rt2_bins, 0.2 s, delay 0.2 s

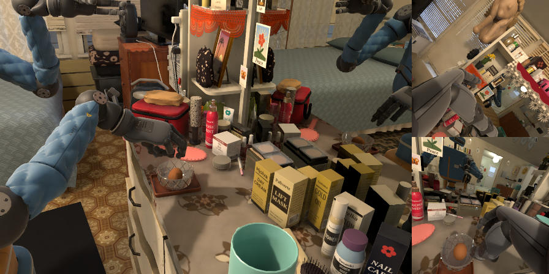R 595 -174 956, 36 24 -90, 85 -48 21, 43, tips 17 17 124, 26 76 125, 6 77 124, -13 40 67. L 512 122 1289, 68 -73 0, -73 -68 3, 96, tips 17 13 122, 29 -106 124, 6 -107 125, -18 -107 121. Camera 412 -878 1369, 34 82 -45, 93 -36 4

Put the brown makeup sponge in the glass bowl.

0 117 114 142 135 116 131 139 128 128 128 128 128 128 128 128 128 128 128 128 128 128 128 128 128 128 0 128 128 128 128 128 128 128 128 128 128 128 128
